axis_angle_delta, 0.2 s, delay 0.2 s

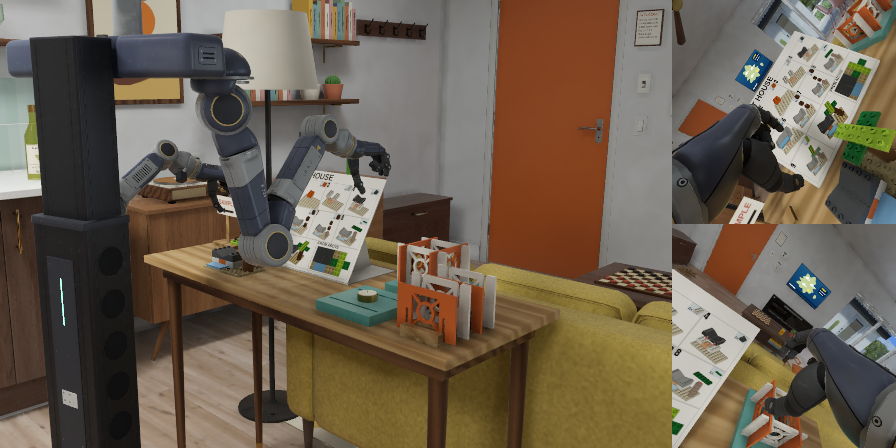R 513 -326 281, 43 -11 -90, 87 -23 44, 70, tips 14 4 124, 24 90 125, 6 89 125, -10 41 66, -22 39 59. L 485 103 191, 47 -12 -87, -58 70 -41, 49, tips 15 -3 124, 14 -91 125, 6 -44 74, -10 -40 66, -21 -39 59. Base. Camera -1028 -1157 523, 84 51 -20, 52 -85 0

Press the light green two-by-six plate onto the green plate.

right position: 0.0 0.0 0.0; gripper: 7.0; thumb: 0.0 0.0 0.0; index: 0.0 0.0 0.0; middle: 0.0 0.0 0.0; little: 0.0 0.0 0.0
left position: 1.6 3.8 1.1; rotation: -0.31 0.13 0.94 16.3; gripper: 4.9; thumb: 0.0 0.0 0.0; middle: 0.0 0.0 0.0; ring: 0.0 0.0 0.0; little: 0.0 0.0 0.0
